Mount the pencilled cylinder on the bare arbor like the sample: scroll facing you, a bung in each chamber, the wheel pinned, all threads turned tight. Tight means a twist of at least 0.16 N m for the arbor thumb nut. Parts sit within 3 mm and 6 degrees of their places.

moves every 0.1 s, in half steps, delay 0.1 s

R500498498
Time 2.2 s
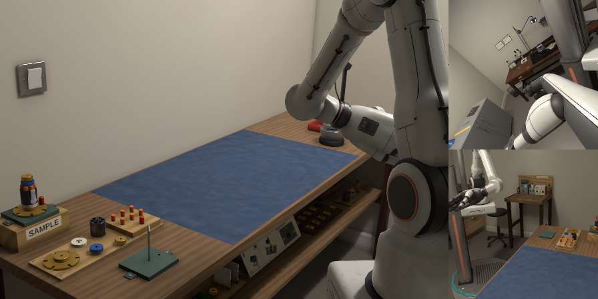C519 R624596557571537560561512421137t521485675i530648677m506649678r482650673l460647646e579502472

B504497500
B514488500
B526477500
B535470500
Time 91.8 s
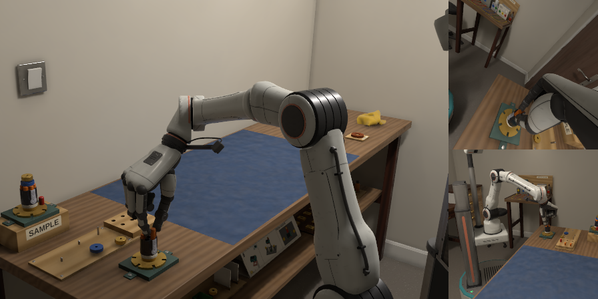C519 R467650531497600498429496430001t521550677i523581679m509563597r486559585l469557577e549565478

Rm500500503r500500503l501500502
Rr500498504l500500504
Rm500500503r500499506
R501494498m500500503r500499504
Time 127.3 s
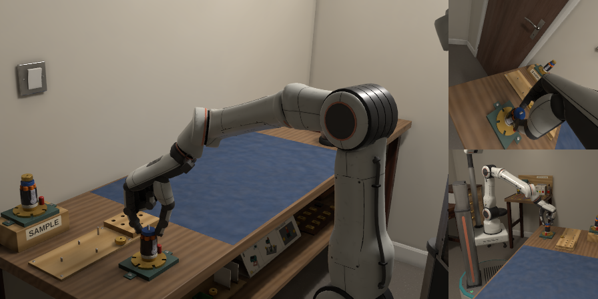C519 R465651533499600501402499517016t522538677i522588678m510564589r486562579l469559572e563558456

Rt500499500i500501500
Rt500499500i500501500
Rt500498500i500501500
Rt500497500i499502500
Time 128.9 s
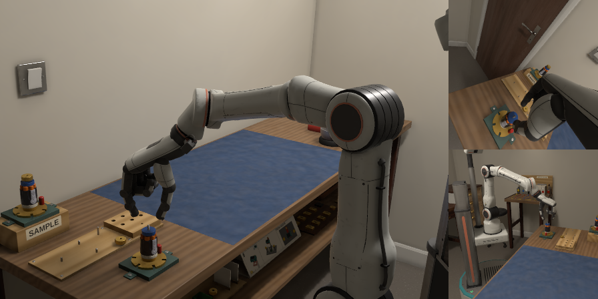C519 R465640533499600501402499517024t521535677i521599679m509561603r486557593l469555584e565558454

hold
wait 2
Rt500499500i500502500m499501502
Rt500488502i501514502m499499514
Rt500471502i504529502m498517546
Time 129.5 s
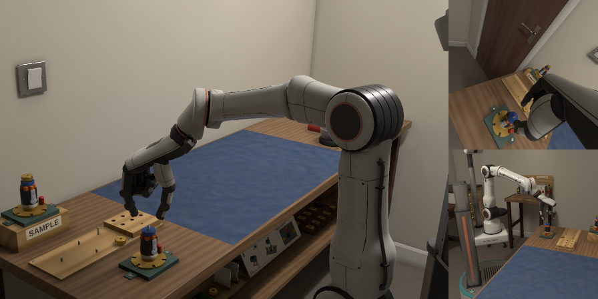C519 R465640533499600501402499517026t521534677i521601679m509561606r486557593l469555584e565558454

Rt500460500i509540499m497558566
Rt501469498i506531497m500576553
Rt500478496i508519496m502559521
Ri505507498m503531501
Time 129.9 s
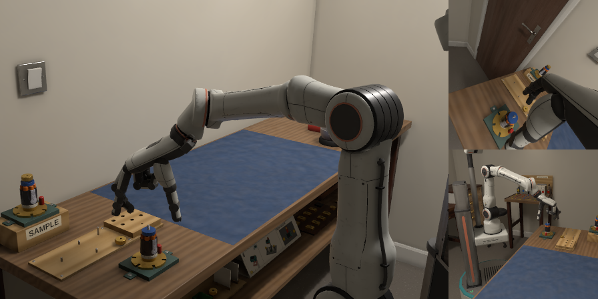C519 R465640533499600501402499517122t522492677i529644678m507627679r486557593l469555584e565558454

Rm501516499
hold
Rt500505501i500496501m500497500
R492504508t500511501i500490501m500488500
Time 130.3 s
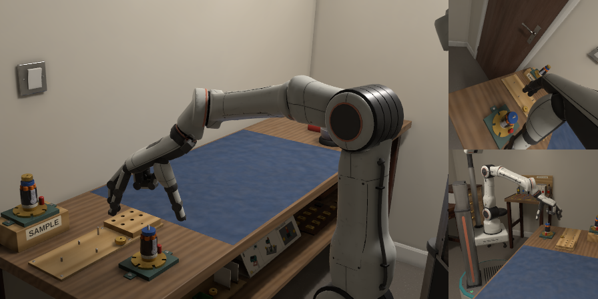C519 R465640533499600501402499517137t521484675i534649677m509649678r486557593l469555584e565558454

R477512524t500515501i500486501m500488500
R460522540500500502500t500513500i500488500m500487500
R446528552t500512500i500489500m500488500
R444536557t500513500i500489500m500488500
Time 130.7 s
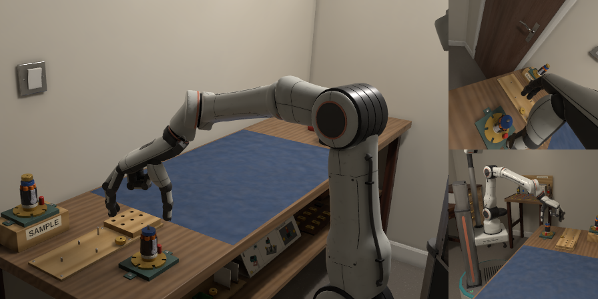C519 R458643539499600501402499517109t521502677i534632678m509632678r486557593l470555584e560559460

R445546556501500504500t500514500i500489500m500488500
R454558548t500512500i500489500m500488500
R464568537t500510500i500489500m500488500
R473564527t500509500i500489500m500488500
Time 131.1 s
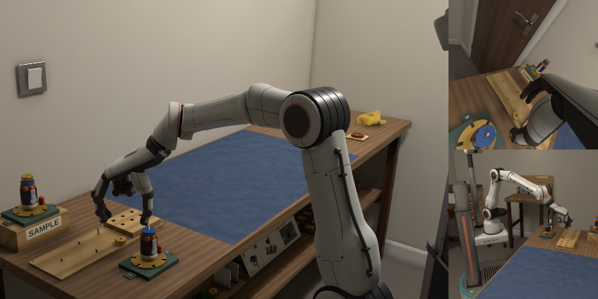C519 R447654550498600500401498517077t521518677i534617678m509616678r486557593l469555584e549564473

R484552518t500509500i500488500m500488500
R492530508t500509500i500488500m500488500
Rt500509500i500488500m500495500
Rt500509500i500494500m500495500
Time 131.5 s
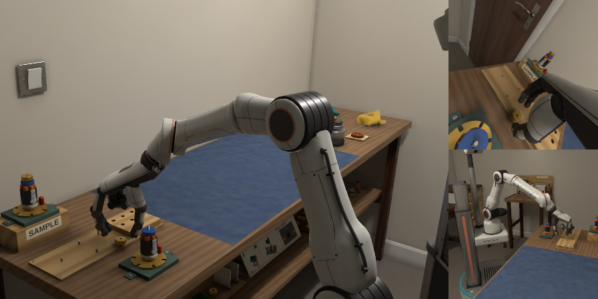C519 R444664554498600501402498517050t521529677i534601678m509600678r486557593l470555584e543567479

Rt500500499m500498500
Rt500499500i500499500m501500500
Rm501500500
R502498500t500504500i500497500m500498500r500500499l501500499
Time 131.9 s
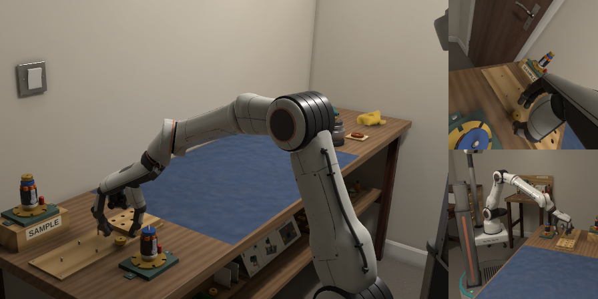C519 R444664554497600501402497517044t521532676i534597678m509599678r486557593l470555584e543567479

Rt500501500i500499500m500499500r499500500l501500500
Rt500501500
Rt500504499i500499499m500498499r500500499l500500499
Rt500502500i500501500m500499500r500500501l500500501
Rt500502500i500499500m500499500r501500500l501500500
Rt500505499i500498499m500498499r500501497l500501497
Rt500500501i500501500m500500501r500500501l501500500
Rt500499501m500501501l500500501
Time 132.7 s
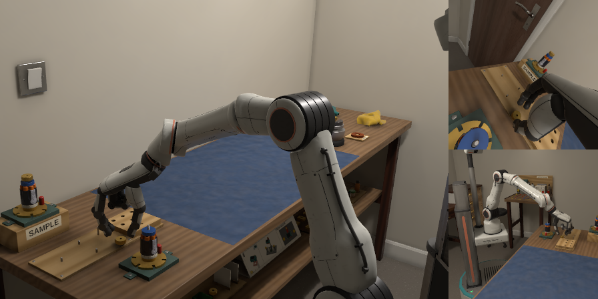C519 R444664554497600501402497517036t522538676i534594678m509596677r486557592l470556583e543567479

Rr500500502
hold
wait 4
R501512498
R501524498
